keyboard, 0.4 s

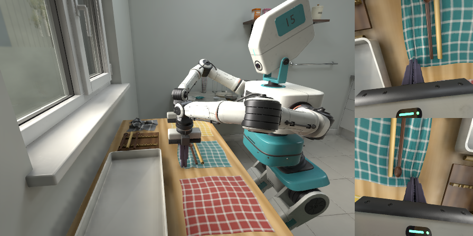R 8 470 903, 0 100 -9, -99 -1 -10, 2. L 21 470 705, -2 100 9, 100 1 9, 1. Base. Camera 485, -1 34 94, 100 1 0

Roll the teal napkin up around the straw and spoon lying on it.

R> d1 r3 L> d1 r2
